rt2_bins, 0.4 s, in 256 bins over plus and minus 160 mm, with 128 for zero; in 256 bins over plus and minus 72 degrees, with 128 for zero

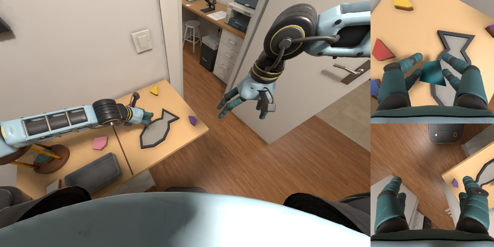R 373 -173 249, 0 0 -100, 0 100 0, 112, tips 19 -66 131, 19 66 131, -19 66 131, -19 -66 131. L 466 205 76, 53 -22 -82, -40 -92 -1, 36, tips 19 26 131, 19 -26 131, -19 -29 132, -19 29 132. Base. Camera 122 2 571, 52 1 -85, 3 -100 0

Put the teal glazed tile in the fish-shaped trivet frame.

0 128 128 128 128 128 128 0 128 128 128 128 128 128 128 128 128 128 128 128 111 85 113 127 128 119 174 128 128 128 128 128 128 128 130 127 128 125 127 128 128 128
